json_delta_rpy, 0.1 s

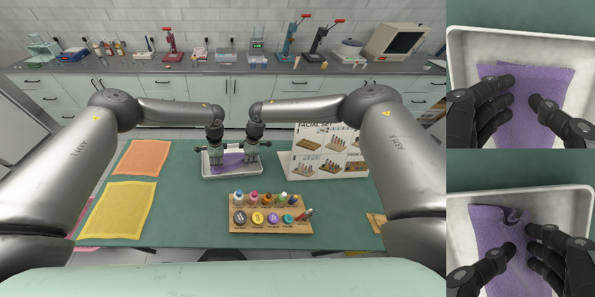R 596 -144 54, 6 1 -100, -99 -9 -6, 12, tips 0 -14 144, 23 14 146, 0 15 147, -23 14 146. L 584 24 55, 5 1 -100, 99 9 6, 16, tips 0 18 145, 23 -15 147, 0 -15 147, -23 -16 147. Base. Camera 134 -3 690, 64 -1 -77, -2 -100 0

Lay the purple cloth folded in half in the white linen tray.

{"right": {"position": {"x": -1.6, "y": 0.1, "z": -0.1}, "grip": 0.15}, "left": {"position": {"x": -1.6, "y": -0.5, "z": -0.1}, "grip": 0.16, "index": {"index_x": 0.0, "index_y": -1.2, "index_z": 0.0}, "middle": {"middle_x": 0.0, "middle_y": -1.3, "middle_z": 0.1}, "ring": {"ring_x": 0.0, "ring_y": -1.9, "ring_z": -0.1}}}
